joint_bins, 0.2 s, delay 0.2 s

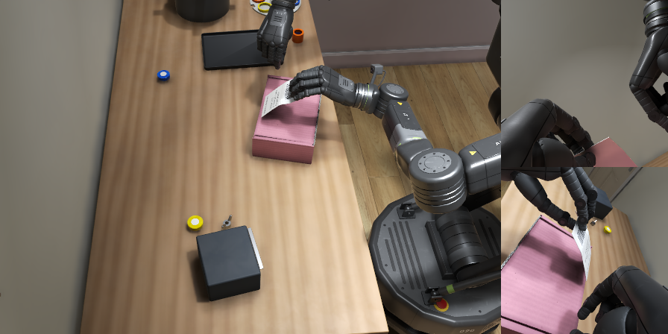R joints 83 44 -72 73 103 -68 -41, 584 -212 934, 0 1 -100, 41 91 1, 5, tips 15 32 124, 16 61 125, 6 43 74, -10 40 66, -21 39 60. L joints 78 13 -105 102 -30 -84 109, 559 -76 965, 85 -22 -47, -48 4 -88, 0, tips 15 -45 123, 21 -56 125, 4 -58 124, -12 -54 121, -28 -56 109. Torso joints 259. Base. Camera 739 854 1836, -5 -62 -78, -100 7 0

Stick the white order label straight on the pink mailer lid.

128 128 128 128 128 128 128 11 128 128 128 128 128 128 128 128 128 128 128 128 128 128 128 123 127 124 126 123 126 131 0 128 128 128 128 128 128 128 128 128 128 128 128 128 128 128 128 128 128 128
